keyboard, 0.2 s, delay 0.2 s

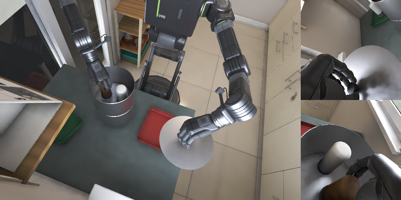R -154 760 498, -1 100 0, 57 0 -82, 44, tips 16 16 125, 24 76 125, 6 76 126, -10 43 56, -22 42 51. L 203 665 209, -7 95 -29, 100 9 4, 16, tips 14 -32 124, 21 -63 125, 4 -64 125, -12 -59 122, -28 -61 109. Base. Camera 1028, 8 87 48, 100 -9 0

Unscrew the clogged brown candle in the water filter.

R> q20 x15 L> x15
